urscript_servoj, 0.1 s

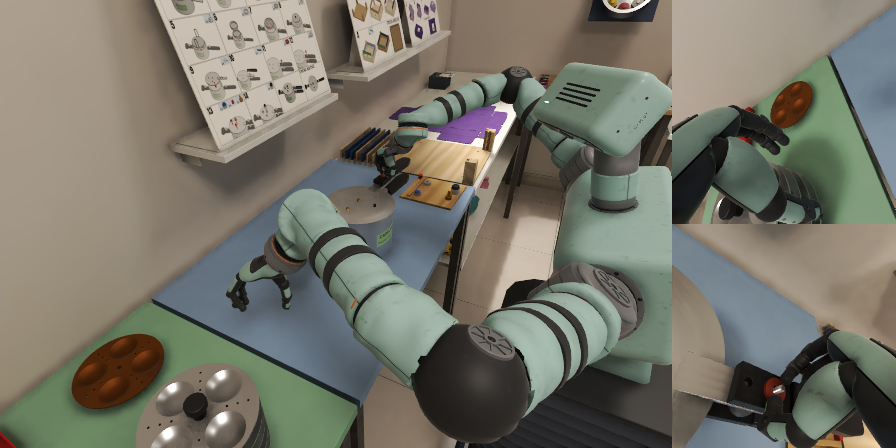R joints 124 67 -106 102 -130 86 -112, 603 -232 155, 0 0 -100, 87 -49 0, 8, tips 15 24 91, 15 52 92, 5 37 56. L joints 135 97 -111 110 -125 84 -139, 542 384 217, 0 1 -100, -91 -41 0, 59, tips 12 -4 104, 18 -75 105, 3 -76 105. Torso joints 164. Base. Camera 180 709 685, 45 -70 -56, -86 -51 -5
servoj([2.1623, 1.1762, -1.8458, 1.7879, -2.2756, 1.5021, -1.9511]) # right
rq_move(229) # right
set_thumb([0.015, 0.024, 0.091]) # right
set_index([0.015, 0.052, 0.092]) # right
set_middle([0.005, 0.037, 0.056]) # right
servoj([2.3532, 1.6888, -1.9434, 1.9170, -2.1813, 1.4594, -2.4244]) # left
rq_move(68) # left
set_thumb([0.012, -0.004, 0.104]) # left
set_index([0.018, -0.075, 0.105]) # left
set_middle([0.003, -0.076, 0.105]) # left
set_torso([0.164])
set_base([0.000, 0.000, 0.0000])

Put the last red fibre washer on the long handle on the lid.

servoj([2.1558, 1.1744, -1.8464, 1.7884, -2.2804, 1.4972, -1.9442]) # right
rq_move(255) # right
set_thumb([0.015, 0.026, 0.090]) # right
set_index([0.015, 0.050, 0.091]) # right
set_middle([0.005, 0.037, 0.057]) # right
rq_move(67) # left
set_thumb([0.012, -0.003, 0.104]) # left
set_index([0.018, -0.076, 0.105]) # left
